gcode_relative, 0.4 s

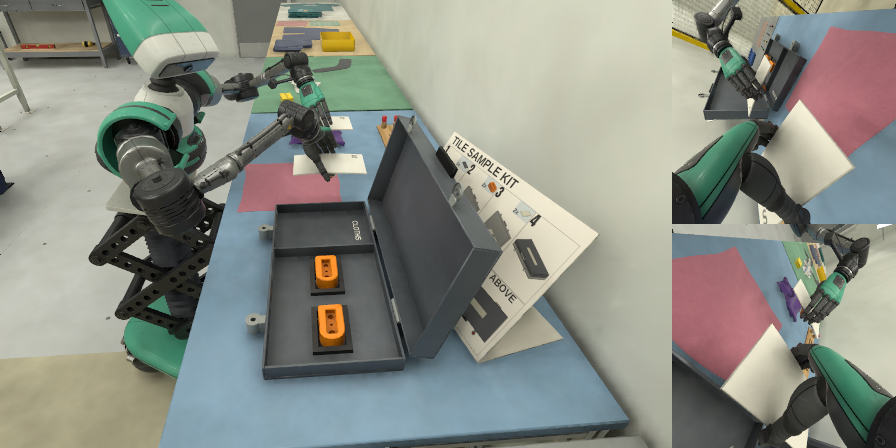R 499 -148 136, 43 1 -90, 0 100 1, 96, tips 16 -13 122, 21 113 119, 4 106 125, -13 108 121, -28 104 103. L 498 145 133, 43 0 -90, 0 100 0, 96, tips 16 16 120, 21 -110 121, 5 -103 126, -13 -105 122, -28 -101 104. Base. Camera 446 -1102 627, 7 81 -58, 100 -8 0

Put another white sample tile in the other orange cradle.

T1 G91 G1 X0.0 Y0.0 Z0.0 A0.0 B0.0 C0.0 S92.8
T2 G91 G1 X0.0 Y0.0 Z0.0 A0.0 B0.0 C0.0 S92.8
M100 (base) -21.9 -84.3 0.0
